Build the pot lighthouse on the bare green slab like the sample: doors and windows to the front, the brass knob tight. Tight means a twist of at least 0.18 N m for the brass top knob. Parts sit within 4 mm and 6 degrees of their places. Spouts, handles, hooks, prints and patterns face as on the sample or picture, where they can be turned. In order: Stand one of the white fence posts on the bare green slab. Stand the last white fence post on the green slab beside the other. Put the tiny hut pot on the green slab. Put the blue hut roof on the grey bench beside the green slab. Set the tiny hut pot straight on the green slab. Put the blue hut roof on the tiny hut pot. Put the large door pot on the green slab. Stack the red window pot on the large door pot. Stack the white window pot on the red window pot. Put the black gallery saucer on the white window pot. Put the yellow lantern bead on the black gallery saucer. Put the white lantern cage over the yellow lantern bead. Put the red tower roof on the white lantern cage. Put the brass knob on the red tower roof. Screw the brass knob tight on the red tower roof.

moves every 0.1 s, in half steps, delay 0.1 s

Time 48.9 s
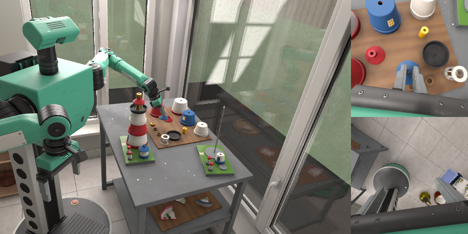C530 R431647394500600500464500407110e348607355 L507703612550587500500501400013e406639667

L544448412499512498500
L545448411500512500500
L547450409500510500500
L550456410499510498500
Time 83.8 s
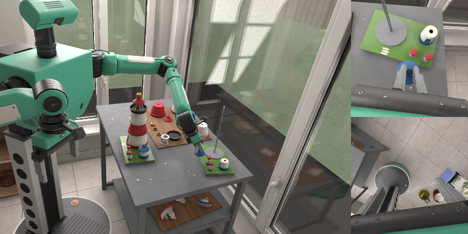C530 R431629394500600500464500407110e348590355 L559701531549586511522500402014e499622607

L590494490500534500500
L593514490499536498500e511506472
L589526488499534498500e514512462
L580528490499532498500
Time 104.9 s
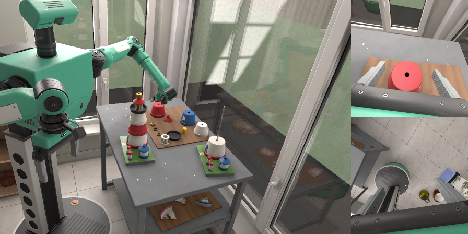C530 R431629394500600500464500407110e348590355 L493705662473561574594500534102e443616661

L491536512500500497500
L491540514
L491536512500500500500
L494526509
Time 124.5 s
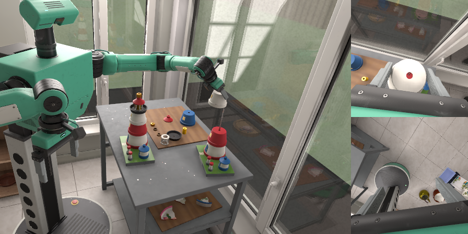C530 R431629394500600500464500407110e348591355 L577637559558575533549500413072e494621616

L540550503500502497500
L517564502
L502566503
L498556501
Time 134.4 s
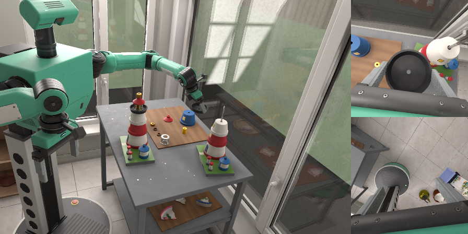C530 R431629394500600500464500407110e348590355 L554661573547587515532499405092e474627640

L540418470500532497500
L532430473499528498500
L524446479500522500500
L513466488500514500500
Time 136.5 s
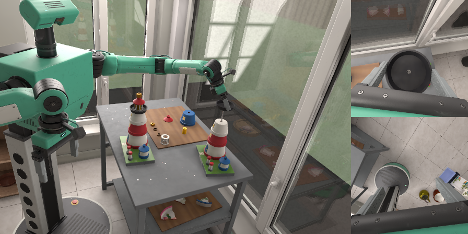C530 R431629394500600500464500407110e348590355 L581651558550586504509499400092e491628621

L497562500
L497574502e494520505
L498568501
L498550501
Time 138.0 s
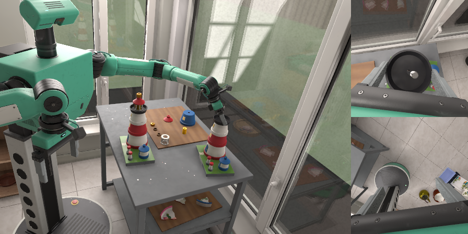C530 R431629394500600500464500407110e348591355 L581671558551586504509500400092e488634623

hold
hold
hold
L496498501
L482486499
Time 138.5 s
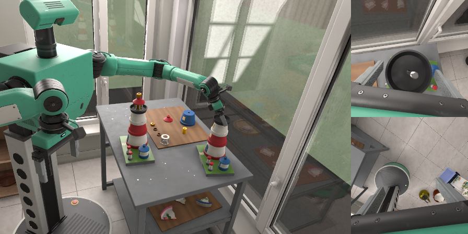C530 R431629394500600500464500407110e348591355 L581671558551586504509500400109e488634623

L466470498
L451458505500498500500
L442458516
L440474543499494506500
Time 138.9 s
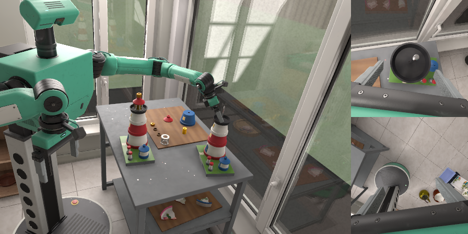C530 R431629394500600500464500407110e348591355 L572664559551586505510500400109e485632628

L439494569499490508500
L441512585499486508500
L441526587499486508460
L443540583499488508460
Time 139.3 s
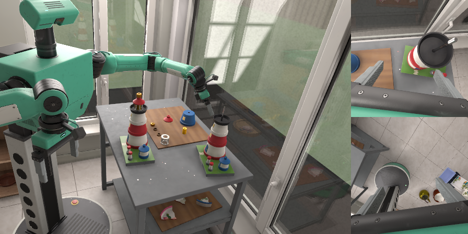C530 R431629394500600500464500407110e348591355 L559666575545589508518500402105e474629641

L446554578499490508460
L452568569499490508460
L456578561498490507474
L463586553499492506500
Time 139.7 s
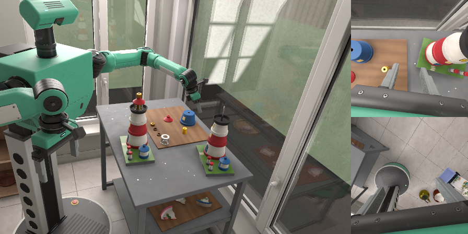C530 R431629394500600500464500407110e348591355 L549680590540591510526500403042e462625651

L466590548499494506500
L467592545498494504500
L469592546498492504500
L470588543498494504500
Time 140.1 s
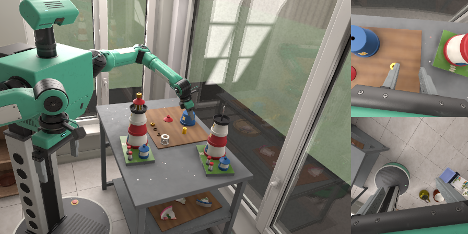C530 R431629394500600500464500407110e348590355 L543700600536593511531500405042e456624654

L470582540498494504500
L475566534500494503500
L481550524
L490526513
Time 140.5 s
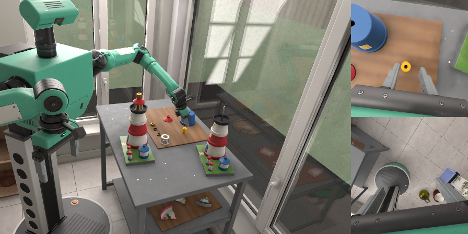C530 R431629394500600500464500407110e348590355 L538715607533594512534500406042e454625655

L494508505
hold
hold
L503512500498500501500
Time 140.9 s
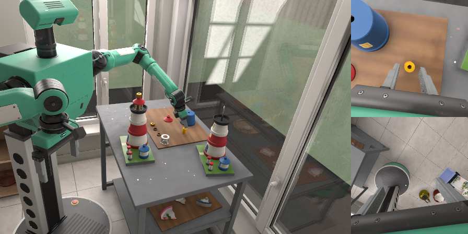C530 R431629394500600500464500407110e348590355 L537717608533594512534500406042e454625655

L506526501
L506534501
L504534502
L502528503
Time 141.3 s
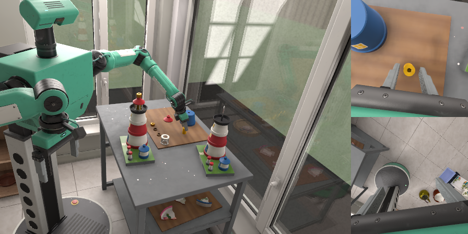C530 R431629394500600500464500407110e348590355 L539723608533594511534499406042e456628654

L501518502
hold
L499500498
L497498500500500500476
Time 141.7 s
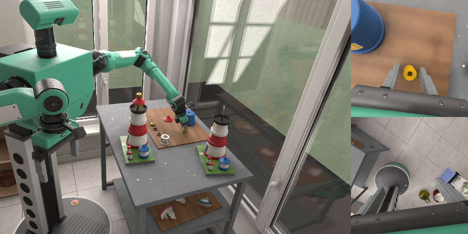C530 R431629394500600500464500407110e348590355 L539726609533594511534499406042e457630653

hold
hold
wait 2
L500498500500500500493
hold
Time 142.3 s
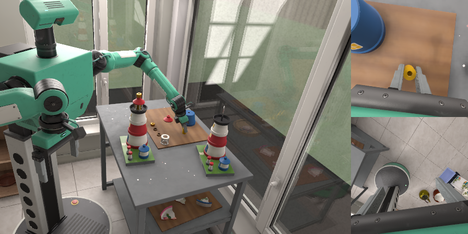C530 R431629394500600500464500407110e348590355 L539726609532594511534499406023e457630653

hold
L497498500
L497494500
L497474500
L502450496500502500500
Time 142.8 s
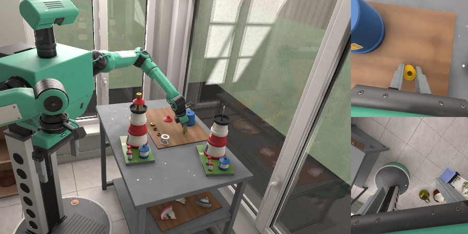C530 R431629394500600500464500407110e348590355 L539724608532594511534499406023e456629653

L512426483500510500500
L523414468500520500500
L535410453500530500500e517488492
L540412447500534500500e525494486
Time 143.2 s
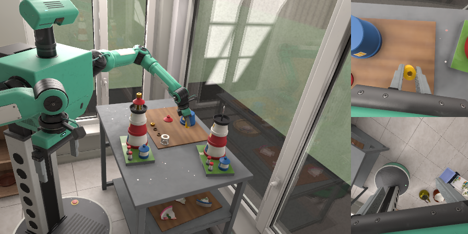C530 R431629394500600500464500407110e348590355 L544708602533594507521500402023e456625654

L543410445500534500500e525506484
L539414445500534500500e528510481
L539414448500534500500e533510478
L542412446499534498500e538508474
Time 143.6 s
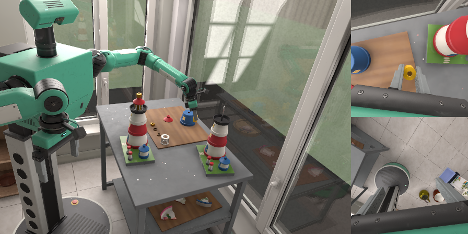C530 R431629394500600500464500407110e348590355 L553689591534594498496500400023e462626650

L541412444500536500500e545508466
L541412444500536500500e546502465
L539414445500534500500e550502460
L540412447499534498500
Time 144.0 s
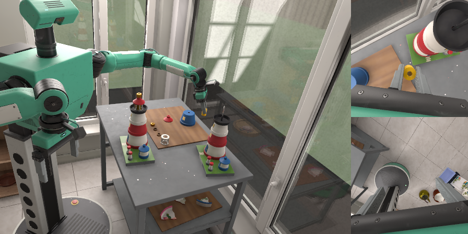C530 R431629394500600500464500407110e348591355 L562671579532594490470500405023e472627643

L539412445499534498500
L537414447500534497500
L537418449502532499500
L535422453500530500500
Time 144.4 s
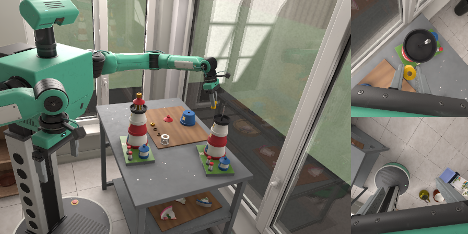C530 R431629394500600500464500407110e348590355 L571653568529594482447500415023e483626632

L527438462500524500500
L517454472500518500500
L508474487
L502490496499502498500
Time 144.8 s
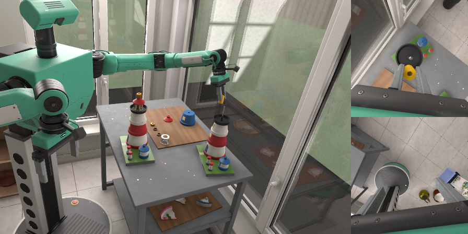C530 R431629394500600500464500407110e348591355 L575643561526594478436500423023e489623624

hold
hold
hold
hold
L510500487
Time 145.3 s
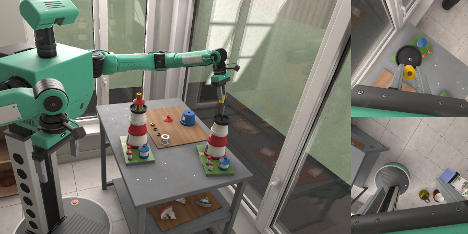C530 R431629394500600500464500407110e348591355 L576643561526594478436500423023e489623624

L525502476
L523508478
L512512486502500499500
L504514495
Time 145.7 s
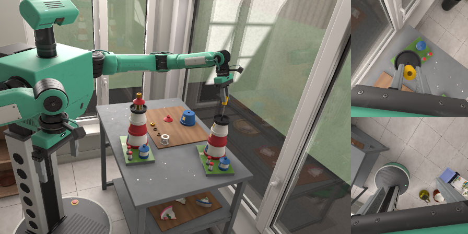C530 R432629394500600500464500407110e348591355 L580644557526594478436500423023e492623619

L498518501
L497528502
L498544501
L500558500
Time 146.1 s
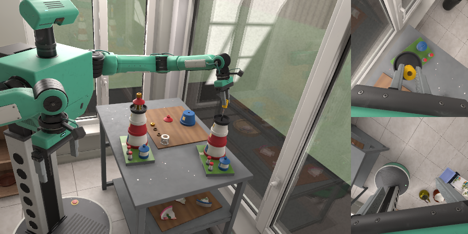C530 R431629394500600500464500407110e348591355 L580650557526594478436500423023e492626620

L497570500
L497566502
L497554502
L497536500
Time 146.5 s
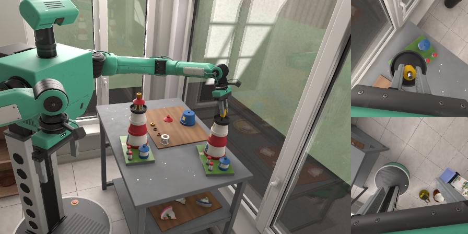C530 R431629394500600500464500407110e348591355 L580664557526594478436500423023e490631621

L497522500
L497508500
hold
hold
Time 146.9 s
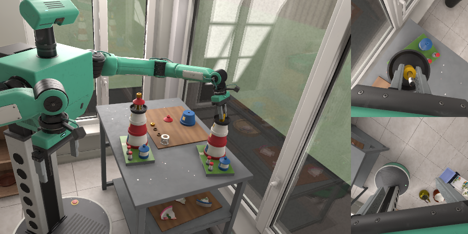C530 R431629394500600500464500407110e348591355 L580668557527594478436500423023e490632622

L498502501
L498502501500500500515
hold
hold
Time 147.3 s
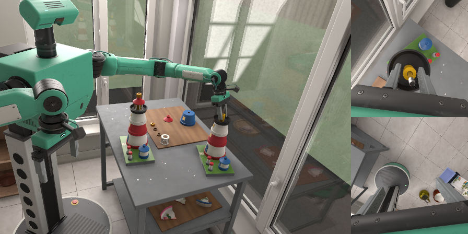C530 R431629394500600500464500407110e348591355 L580669557526594478436500423038e490632622

hold
L496492501
L496470501
L496444501
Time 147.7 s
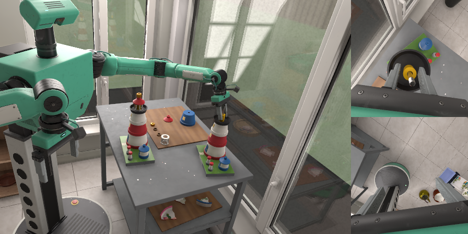C530 R431629394500600500464500407110e348591355 L580666557526594478436500423038e490631622

L494418502
L491406504
L482418506500506500500
L467444510500512500526
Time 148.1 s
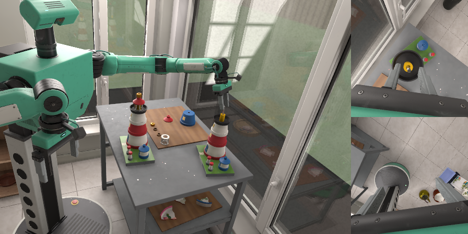C530 R431629394500600500464500407110e348591355 L578649558526594478435500424038e491626621

L445480517500522500500
L427512523500530500500
L418544524500534500500
L418568521498534501500
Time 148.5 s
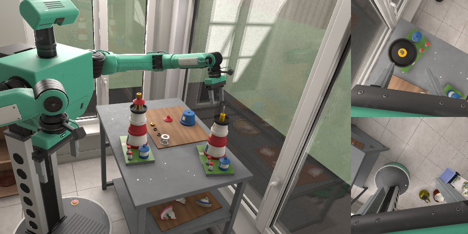C530 R431629394500600500464500407110e348591355 L565650562522594473421501438064e483626632

L421580522500534503500
L423584521500532500500
L423584521500532500500
L421582522498532501500
